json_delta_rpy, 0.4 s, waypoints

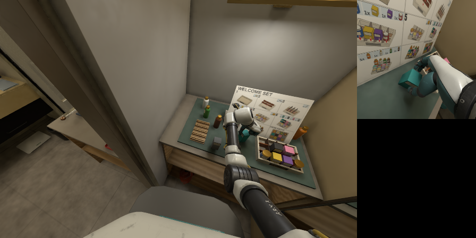R 580 -319 91, 0 -1 -100, 34 -94 1, 57, tips 15 11 124, 24 82 125, 7 83 125, -10 40 66, -21 39 60. Base. Camera 70 12 718, 65 13 -75, 20 -98 0

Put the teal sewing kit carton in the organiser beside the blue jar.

{"arm": {"position": {"x": 0.8, "y": 0.0, "z": 0.1}, "grip": 0.44, "thumb": {"thumb_x": 0.1, "thumb_y": 7.4, "thumb_z": 0.0}, "index": {"index_x": 0.0, "index_y": -8.7, "index_z": 0.0}, "middle": {"middle_x": 0.0, "middle_y": -8.7, "middle_z": 0.1}, "ring": {"ring_x": -0.1, "ring_y": -0.2, "ring_z": 0.6}, "little": {"little_x": 0.2, "little_y": 0.0, "little_z": 0.1}}, "base": {"forward": 0.1, "left": 0.0, "turn_left": 0.0}}
